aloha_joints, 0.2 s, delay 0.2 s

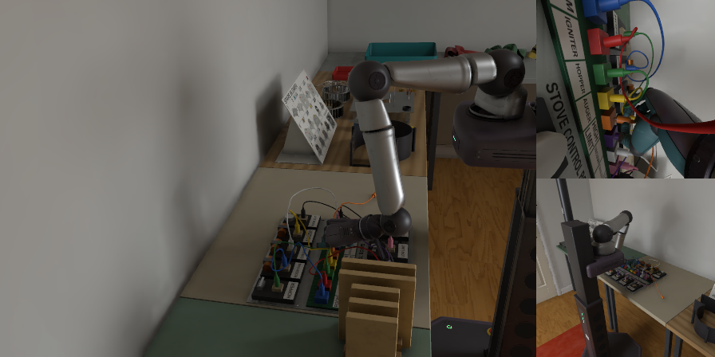R joints -28 86 18 99 51 -78 -63, 463 171 48, 36 -63 -69, 91 40 11, 2, tips 16 34 106, 20 57 108, 6 45 63, -10 43 56, -22 42 51. Torso joints 863. Base. Camera 279 1360 885, 25 -85 -46, -97 -25 -6
[-0.494, 1.503, 0.312, 1.731, 0.882, -1.356, -1.106, 0.02, 0.016, 0.034, 0.106, 0.020, 0.057, 0.108, 0.006, 0.045, 0.063, -0.010, 0.043, 0.056, -0.022, 0.042, 0.051, 0.863, 0.000, 0.000, 0.000]

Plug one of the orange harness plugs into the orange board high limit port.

[-0.500, 1.508, 0.315, 1.728, 0.886, -1.357, -1.108, 0.00, 0.021, 0.061, 0.087, 0.024, 0.032, 0.088, 0.006, 0.045, 0.064, -0.010, 0.042, 0.057, -0.021, 0.041, 0.052, 0.863, 0.000, 0.000, 0.000]
